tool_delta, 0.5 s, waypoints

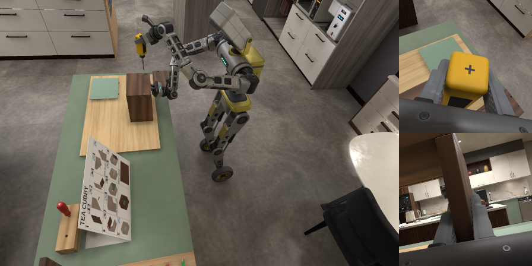R -252 1002 1196, -87 -47 -15, -18 1 98, 16. L -250 697 1197, -71 57 42, 51 0 86, 42. Base. Camera 2019, 8 77 63, 99 -11 0

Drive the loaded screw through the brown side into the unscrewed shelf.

R500500500499500502485 L358407394509507494490 B500500500
